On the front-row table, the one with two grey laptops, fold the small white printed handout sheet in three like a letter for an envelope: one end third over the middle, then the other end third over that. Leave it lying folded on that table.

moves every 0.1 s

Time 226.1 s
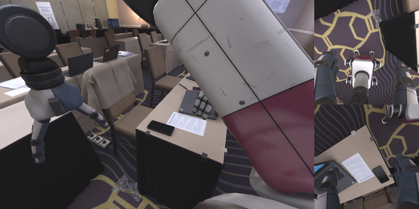C533 R554570357500600500420500440126t500425645i523574647m500574647r477574647e502486303 L447562310500600500580500560126t500576645i523426647m500426647r477426647e405497242

Rt500501500i500499500m500499500r500499500
R498508508500489500500t500509500i500491500m500491500r500491500
R495519521500471500500t500512500i500488500m500488500r500488500
R493528529500459500500t500511500i500489500m500489500r500489500
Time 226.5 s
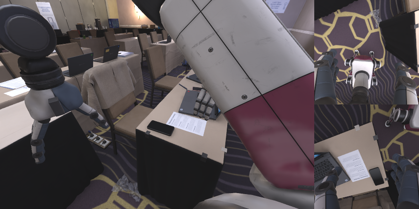C533 R553576363500600499439500421113t500434646i523564647m500564647r477564647e504487306 L447562310500600500580500560126t500576645i523426647m500426647r477426647e405497242

R492530532501455500500t500509499i500491499m500491499r500491499
R491529531501454500500t500507499i500496499m500496499r500496499
R492529531501455500500t500503500i500501500m500501500r500501500
R492530532500455500500t500499500i500498500m500498500r500498500e521509524
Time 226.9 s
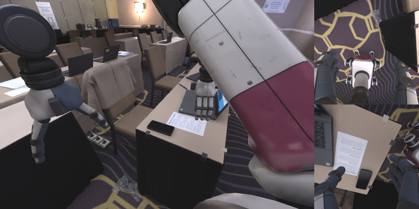C533 R550587374500600500493500400100t500441645i523558646m500558646r477558646e511490316 L447561310500600500580500560126t500576645i523426647m500426647r477426647e405497242

R492530532500455500500t500499500i500498500m500498500r500498500
R492530531501455500500i500498500m500498500r500498500
R492530531501455501500t500506500i500497500m500497500r500497500
R492532531501456501500t500502500i500499500m500499500r500499500
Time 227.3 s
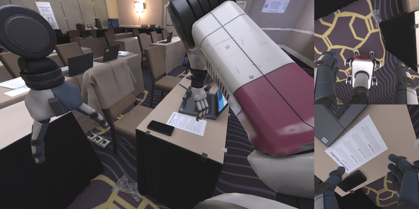C533 R546601389500600499562499422097t500441645i523556647m500556647r477556647e520497327 L447562310500600500580500560126t500576645i523426647m500426647r477426647e405497242

R493534531501457500500t500505500i500497500m500497500r500497500
R494538524501465500500t500500499i500501500m500501500r500501500e506532520
R496542515501478500500e503533518
R498533506501490500500
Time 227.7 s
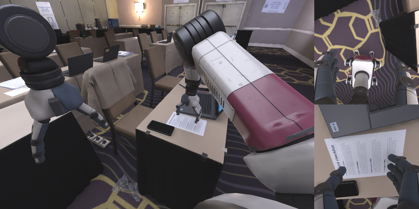C533 R544617398500600499589499455096t500443645i523556647m500556647r477556647e524510336 L447561310500600500580500560126t500576645i523426647m500426647r477426647e405497242

R500515502t500499500
hold
R500500499500500500500
hold
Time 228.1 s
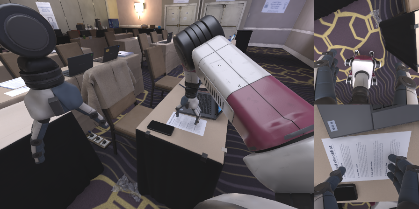C533 R544619398500600500590500456097t500442645i523556647m500556647r477556647e525512338 L447561310500600500580500560126t500576645i523426647m500426647r477426647e405497242

R499501501500504500500t500506500i500495500m500495500r500495500
R495498504500519500500
R491496506500534500500t500505500i500495500m500495500r500495500
R488497508500542500500i500495500m500495500r500495500
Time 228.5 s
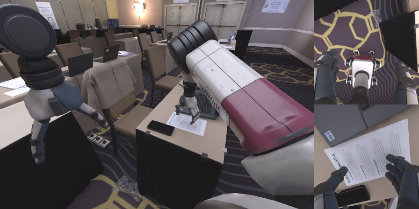C533 R542618399500600500576500435088t500446645i523552647m500552647r477552647e521514337 L447561310500600500580500560126t500576645i523426647m500426647r477426647e405497242

R488497508500543500500i500495500m500495500r500495500
R489496508500543500500t500502500
R489496508501543500500t500503500e490510499
R489498508500543500500t500504500
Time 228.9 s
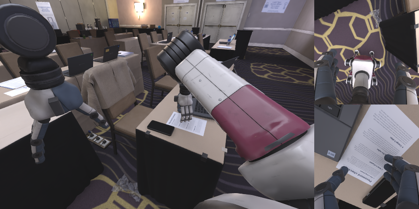C533 R536617403500600500515500401082t500448645i523548647m500548647r477548647e515520337 L447561310500600500580500560126t500576645i523426647m500426647r477426647e405497242

R488498508500543500500t500501500i500499500m500499500r500499500
R486502509500543500500t500504500i500496500m500496500r500496500
R486506509502539500500t500501500i500499500m500499500r500499500
R491509505506523498500t500506500i500497500m500497500r500497500
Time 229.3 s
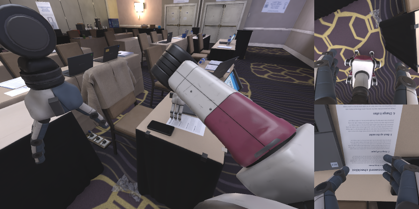C533 R531618407501600501459502409078t500451645i523546647m500546647r477546647e511526336 L447561310500600500580500560126t500576645i523426647m500426647r477426647e405497242

R496510501509508497500t500501500i500501500m500501500r500501500
R499509499506501497500
R501509499
R501509500
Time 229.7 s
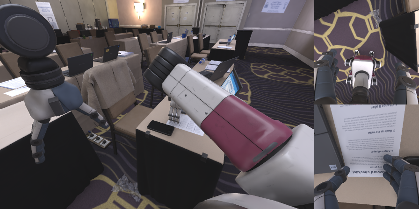C533 R531622407504600508456509411077t500452645i523546647m500546647r477546647e507528334 L447561310500600500580500560126t500576645i523426647m500426647r477426647e405497242

R500507500
hold
R500501500
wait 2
R500502500
R500504500
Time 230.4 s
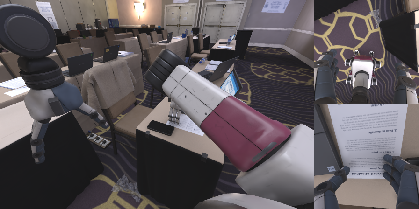C533 R531623407504600508456509410077t500452645i523546647m500546647r477546646e507529334 L447561310500600500580500560126t500576645i523426647m500426647r477426647e405497242

Rr500501500
R500504500
R500504500501500500500i500501500m500501500
hold
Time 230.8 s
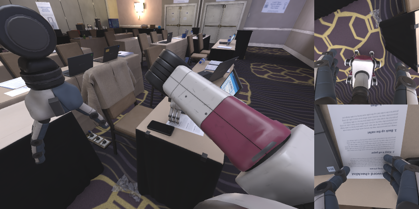C533 R531624407504600508456509410077t500452645i523546646m500546646r477546646e507529335 L447562310500600500580500560126t500576645i523426647m500426647r477426647e405497242

hold
R500504501t500497500i500504500m500504500r500504500
R501504502t500496500i500506501m500506501r500506501
R501504503500500500500t500495500i500508501m500508501r500508501
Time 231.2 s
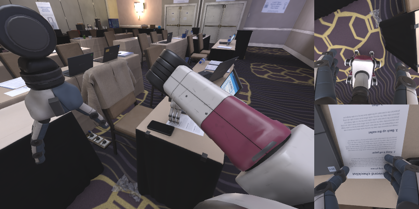C533 R531623408504600508456509410082t500450645i523549646m500549647r477549647e508529335 L447561310500600500580500560126t500576645i523426647m500426647r477426647e405497242

R501504503t500497500
R501505502t500494500i500509500m500509500r500509500
R501505503t500492500
R501505503499500500500t500487500i500511499m500511499r500511499
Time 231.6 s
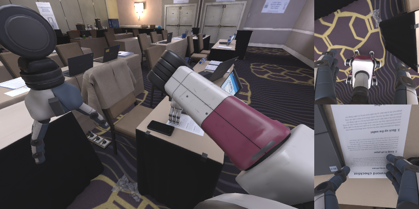C532 R531623409503600508456508410085t500452645i523554647m500555647r477555647e509530336 L447561310500600500580500560126t500576645i523426647m500426647r477426647e405497243

R502506503t500484500i500511499m500510499r500510499
R502505504t500483499i500507499m500504499r500503499
Rt500481498i500498500m500497500r500497500
Rt500481497i500495500m500495500r500495500
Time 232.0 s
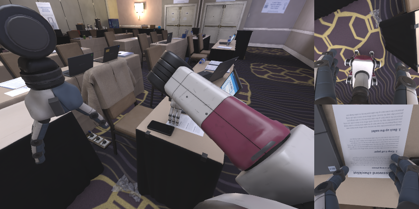C532 R531623409504600508457509410094t500448646i523561646m500560646r477560646e509530336 L447561310500600500580500560126t500576645i523426647m500426647r477426647e405497243

Rt500480496i500494500r500496500
R503505503t500481496i500494500m500497500r500496500
Rt500482496m500497500
Ri500496501
